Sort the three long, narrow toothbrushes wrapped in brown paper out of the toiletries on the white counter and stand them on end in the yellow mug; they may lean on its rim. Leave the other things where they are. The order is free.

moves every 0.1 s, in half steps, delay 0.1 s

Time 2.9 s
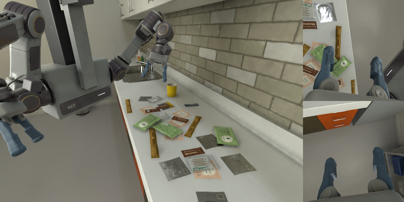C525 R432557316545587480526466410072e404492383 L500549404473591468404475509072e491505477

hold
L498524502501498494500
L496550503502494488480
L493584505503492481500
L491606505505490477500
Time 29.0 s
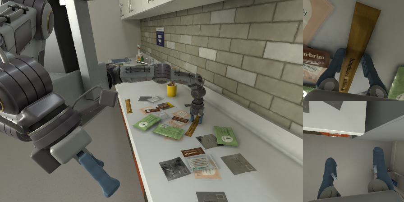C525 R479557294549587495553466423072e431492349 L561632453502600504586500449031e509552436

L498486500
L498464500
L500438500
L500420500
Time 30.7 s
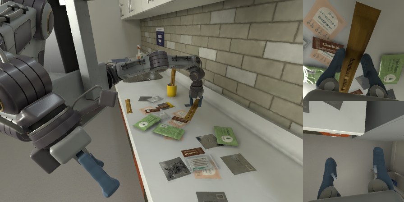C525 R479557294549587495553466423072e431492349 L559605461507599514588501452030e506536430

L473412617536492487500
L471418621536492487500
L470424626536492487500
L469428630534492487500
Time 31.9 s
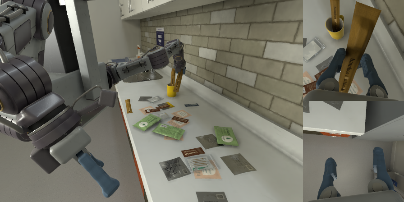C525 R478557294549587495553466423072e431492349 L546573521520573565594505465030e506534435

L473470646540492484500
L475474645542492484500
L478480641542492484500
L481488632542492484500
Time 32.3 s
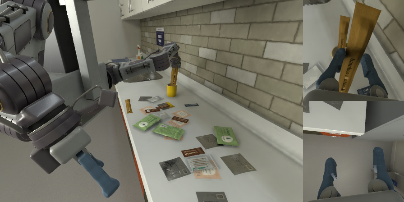C525 R478557294549587495553466423072e431492349 L541567547522554581596503471030e509541448

L486494611538492486500
L492498586530494487500
L498500553521496491500
hold
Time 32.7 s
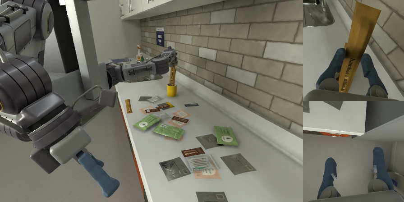C525 R478557294549587495553466423072e431492349 L539566563522537590597502476030e509547456

L499500510
hold
hold
hold
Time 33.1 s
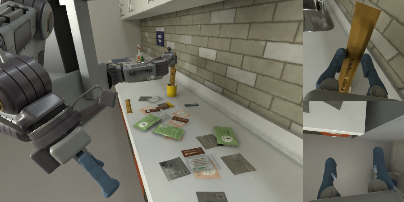C525 R479557294549587495553466423072e431492349 L539566567522532592597500477030e509549458

L501520504
L501538506
L501558504
L500566498
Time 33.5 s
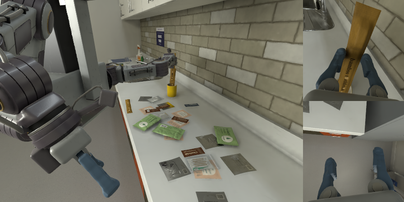C525 R479557294549587495553466423072e431492349 L539571567522532592597500477030e509552459

L499570492
L499572490
L496572488
L496572488
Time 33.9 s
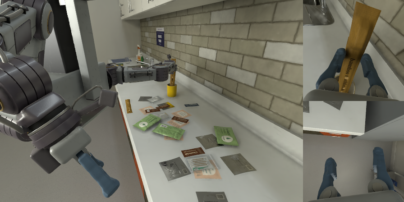C525 R479557294549587495553466423072e431492349 L539580566522532592597500477030e509557458

L496566488
L498560488
L499548492
L499538494
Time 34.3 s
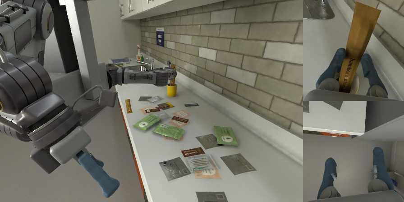C525 R478557294549587495553466423072e431492349 L538591565522532592597500477030e509563456

L497524496
hold
L500504498
hold
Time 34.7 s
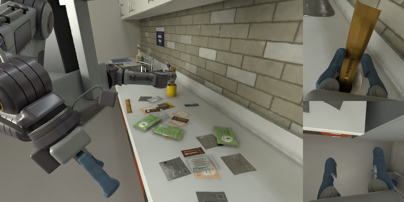C525 R479557294549587495553466423072e431492349 L538595564522532592597500477030e508566456

hold
hold
L500502500500500500521
hold
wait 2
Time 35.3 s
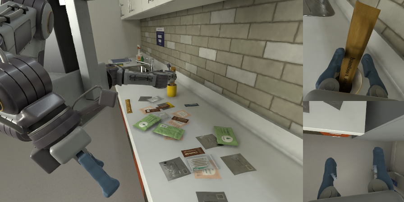C525 R479557294549587495553466423072e431492349 L538595564522532592597501476037e508566456

hold
hold
L500498498
L496492484
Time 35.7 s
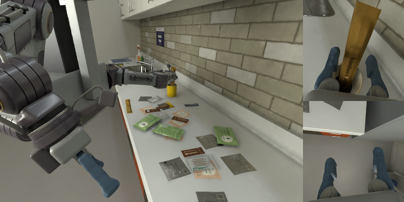C525 R479557294549587495553466423072e431492349 L538595564522532592597500477051e508566456

L489484465
L477476441496498501500
L464470422492496501500
L448466407484494500500
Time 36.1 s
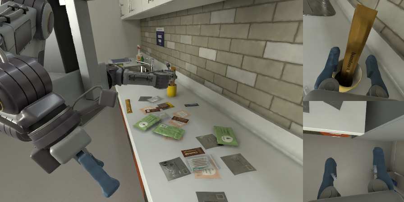C525 R479557294549587495553466423072e431492349 L536592558522533592597500477051e509564451

L428468397473490498500
L410476396465486497500
L395484404461484498500
L381496417459484498500e487424455
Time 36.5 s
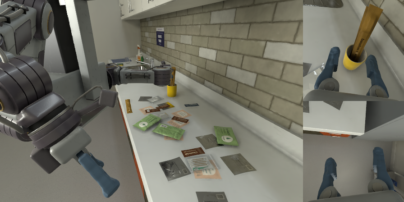C525 R479557294549587495553466423072e431492349 L524588542518545587598497482051e509555436

L370506430459484498500
L364518443459484498500
L362526454459484498500
L359534462459484498500
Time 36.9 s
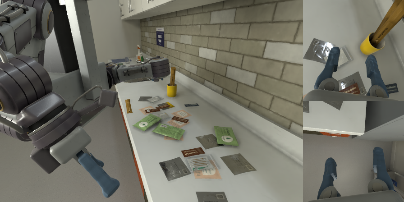C525 R479557294549587495553466423072e431492349 L504589531512562577599492491051e508543431

L360542470459486498500
L361548474459486498500
L361552478459486498500
L361556478459486498500
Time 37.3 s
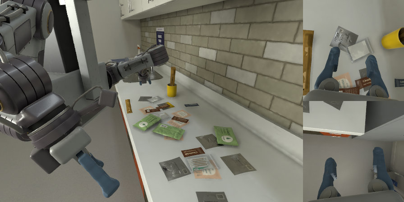C525 R479557294549587495553466423072e431492349 L482595527507577563600490501051e506532443

L366560479459484498500e450468657
L373566478457484498500e442488654
L386568478455484499500
L409568487452486501500
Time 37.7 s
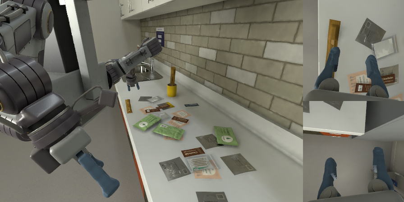C525 R478557294549587495553466423072e431492349 L459606523503591542599491513051e497525473

L435566497452490503500
L463562508452494505500
L480556513456496506500
L492556515468498505500
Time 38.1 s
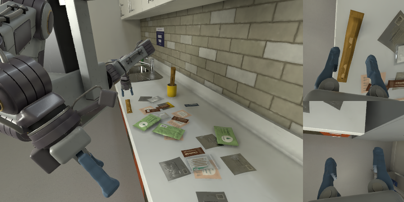C525 R478557294549587495553466423072e431492349 L450615523500598519598496519051e490529485

L498554512
L501540508492500501500
hold
hold
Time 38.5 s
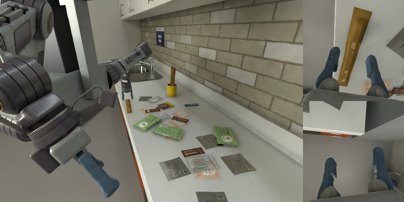C525 R478557294549587495553466423072e431492349 L450623525499600508598500519051e486533491

hold
hold
L498516500500498500491
L496532501
L494542501
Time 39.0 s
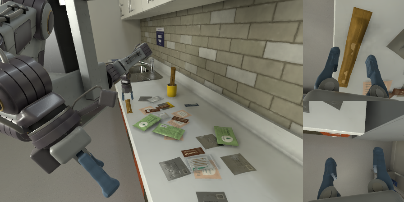C525 R479557294549587495553466423072e431492349 L450624525499600508598500520051e486534492

L496542501
L498534500
L500526500
L500516500
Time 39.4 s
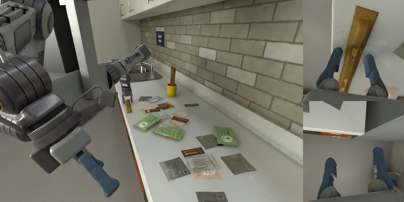C525 R478557294549587495553466423072e431492349 L449630525499600508598500520042e484537495

hold
hold
L500506500500500500490
L500506500500500500490
L500506500500500500490
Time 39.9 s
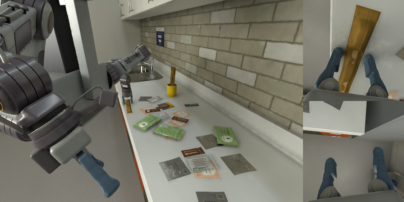C525 R479557294549587495553466423072e431492349 L449632525498600508598500520042e484537495

hold
L500506498500500500489
hold
hold
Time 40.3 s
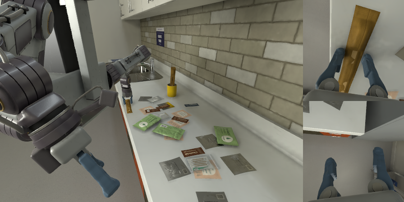C525 R479557294549587495553466423072e431492349 L449632525498600508598500520034e484537495

hold
L500504498
L500492498500500500495
L500474498
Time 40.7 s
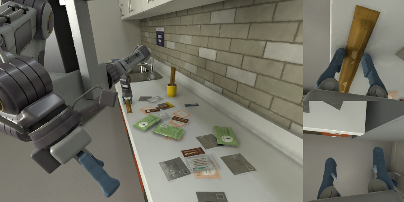C525 R479557294549587495553466423072e431492349 L449632525498600508598500520031e484537495

L500448500
L500426502
L500416502
L500418500
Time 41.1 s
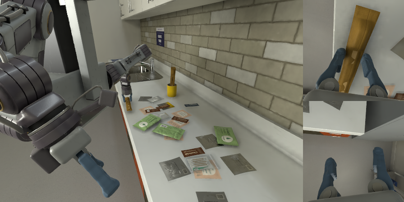C525 R479557294549587495553466423072e431492349 L449625525498600508598500520031e486535493

L500440500
L500466500
L500486500
hold
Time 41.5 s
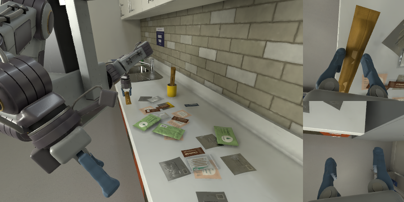C525 R479557294549587495553466423072e431492349 L449615525498600508598500520030e488531489

hold
hold
L515476506510502501500
L530450514518504499500
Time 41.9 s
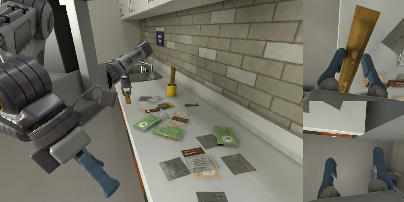C525 R478557294549587495553466423072e431492349 L449614525498600508598500520030e488531489

L554422522530508500500
L573408528536510499500
L590402533540512500500
L600402536542514500500
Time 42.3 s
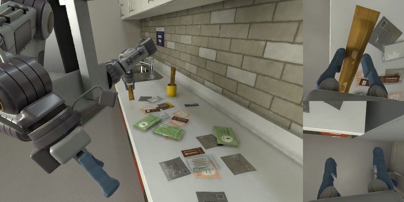C525 R478557294549587495553466423072e431492349 L458602529499597524599497516030e493526480

L609408539542514500500
L615412540544514500500
L621420541544514498500
L625426540544514500500
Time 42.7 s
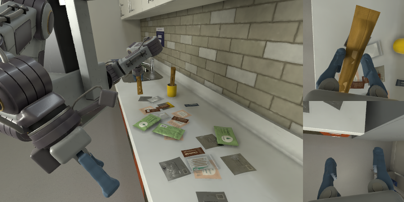C525 R479557294549587495553466423072e431492349 L477586536502587549600494506030e501524459

L627432542544514500500
L630436544544514500500
L632442545544514498500
L635446549546514497500
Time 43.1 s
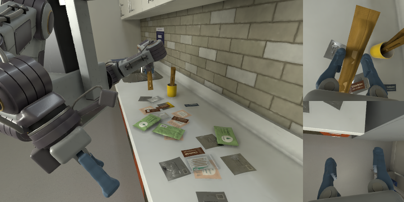C525 R479557294549587495553466423072e431492349 L495576542505575565600494499030e504527451

L633454551548516497500
L631458553548516499500
L626466556550516499500
L620472557550516499500
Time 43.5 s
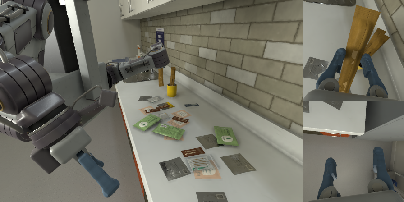C525 R479557294549587495553466423072e431492349 L516569550512557582599495489030e507535446

L606482559548516499500
L589488558546514499500
L568494551540514498500
L549498541534510499500
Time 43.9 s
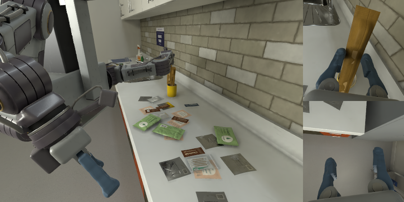C525 R479557294549587495553466423072e431492349 L533566559519534592598499481030e509546449

L528500528522508499500
hold
hold
hold
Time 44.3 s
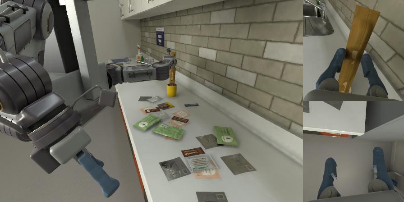C525 R479557294549587495553466423072e431492349 L538565564523523595597501476030e510553453

hold
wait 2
L501518504
L501538506
L501556504
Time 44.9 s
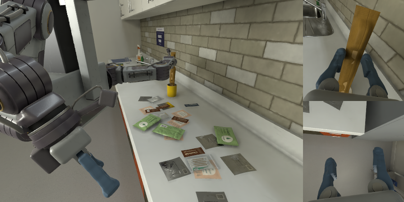C525 R479557294549587495553466423072e431492349 L538566564523522595597501476030e510554453

L498566498
L497570494
L497572490
L499572490
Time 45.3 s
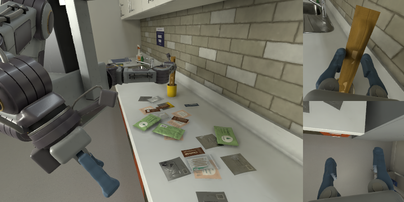C525 R479557294549587495553466423072e431492349 L538575564523522595597501476030e509559453

L499572490
L499566490
L497560490
L497548492
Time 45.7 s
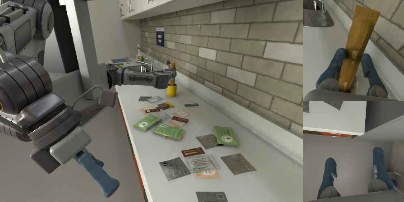C525 R479557294549587495553466423072e431492349 L537587563523522595597501476030e509566452

L497538494
L499526496
hold
L500508498
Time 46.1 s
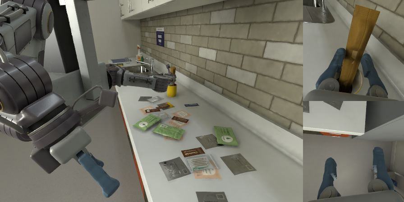C525 R479557294549587495553466423072e431492349 L537593562523522595597501476031e508570452

hold
hold
L497506496498500500540
L497506496498500500540
L499506496498500500540
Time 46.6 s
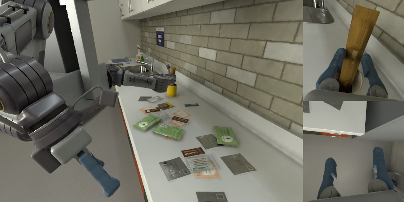C525 R479557294549587495553466423072e431492349 L537593562523522595597501476031e508570452

L500500500500500500536
hold
hold
hold
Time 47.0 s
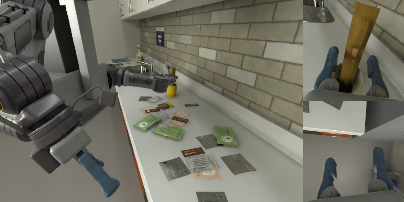C525 R479557294549587495553466423072e431492349 L537594561523522595597501476065e508570452

hold
L499494494
L497486480
L492472461
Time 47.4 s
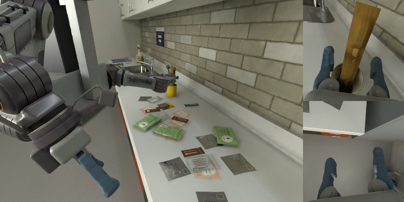C525 R479557294549587495553466423072e431492349 L537594561523522595597501476072e508570451

L485456440
L482442420
L478430406
L477426400
